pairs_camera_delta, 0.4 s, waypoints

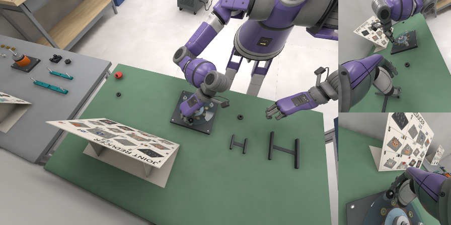R 93 29 705, 7 47 88, -93 34 -11, 0, tips 7 42 118, 26 58 127, 6 47 121, -10 43 56. L 443 6 635, 8 48 88, 99 -17 0, 35, tips 15 -22 124, 24 -72 125, 6 -71 125, -10 -40 66. Base. Camera 696, -8 -48 -88

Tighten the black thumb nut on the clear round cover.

R: position x=+8 y=+3 z=-2 rotation rx=-0.5 ry=-2.4 rz=-5.2 thumb thumb_x=+9 thumb_y=+1 thumb_z=+1 index index_x=-3 index_y=-8 index_z=-3 middle middle_x=+0 middle_y=+5 middle_z=+1 ring ring_x=+0 ring_y=-1 ring_z=+4 | L: position x=+1 y=+2 z=+0 rotation rx=+0.1 ry=-0.1 rz=+0.0 grip=-1 thumb thumb_x=+0 thumb_y=+0 thumb_z=+0 ring ring_x=+0 ring_y=+0 ring_z=+0 | base forward=+0 left=+0 turn_left=+0.0
